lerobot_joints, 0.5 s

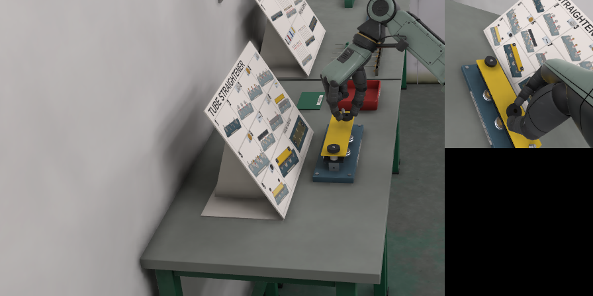R joints 21 7 116 35 -103 -52, 521 -38 953, 0 1 -100, 70 71 1, 12, tips 20 34 148, 21 75 150, 8 54 76, -13 51 67. Torso joints 713. Base. Camera 36 1573 1749, 41 -79 -46, -91 -41 -11
{"j1.pos": 20.9, "j2.pos": 6.9, "j3.pos": 116.0, "j4.pos": 34.9, "j5.pos": -103.3, "j6.pos": -52.1, "grip.pos": 10, "thumb_x.pos": 19.6, "thumb_y.pos": 33.6, "thumb_z.pos": 148.2, "index_x.pos": 20.8, "index_y.pos": 75.1, "index_z.pos": 149.6, "middle_x.pos": 8.2, "middle_y.pos": 53.7, "middle_z.pos": 76.3, "ring_x.pos": -13.5, "ring_y.pos": 51.4, "ring_z.pos": 66.9, "t1.pos": 713.4, "forward.pos": 0.0, "left.pos": 0.0, "turn_left.pos": 0.0}

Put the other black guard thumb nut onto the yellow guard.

{"j1.pos": 27.8, "j2.pos": 16.2, "j3.pos": 103.2, "j4.pos": 39.1, "j5.pos": -108.8, "j6.pos": -65.4, "grip.pos": 0, "thumb_x.pos": 20.6, "thumb_y.pos": 44.4, "thumb_z.pos": 145.4, "index_x.pos": 22.4, "index_y.pos": 64.0, "index_z.pos": 146.5, "middle_x.pos": 8.2, "middle_y.pos": 53.8, "middle_z.pos": 76.2, "ring_x.pos": -13.4, "ring_y.pos": 51.0, "ring_z.pos": 67.1, "t1.pos": 713.4, "forward.pos": 0.0, "left.pos": 0.0, "turn_left.pos": 0.0}
